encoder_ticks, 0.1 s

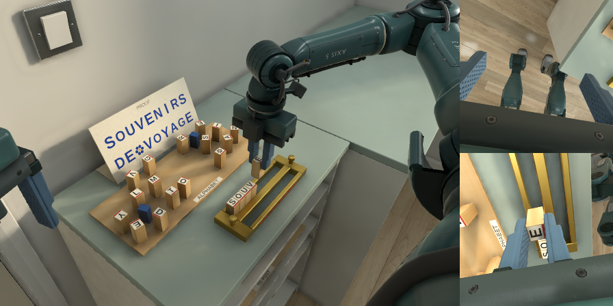R joints 116 78 -119 123 -87 84 -31, 354 -333 99, -1 0 -100, -97 26 1, 19. L joints 118 25 -97 85 115 -97 60, 471 94 283, 0 0 -100, 0 -100 0, 110. Torso joints 357. Base. Camera 226 162 558, 27 -70 -66, -92 -39 3
3366,2930,690,3453,1057,3003,1698,19,3388,2332,947,3013,3353,940,2730,110,357,0,0,2048

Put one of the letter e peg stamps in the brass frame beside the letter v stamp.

3359,2930,687,3453,1051,2997,1699,15,3389,2331,946,3013,3352,940,2730,110,357,0,0,2048
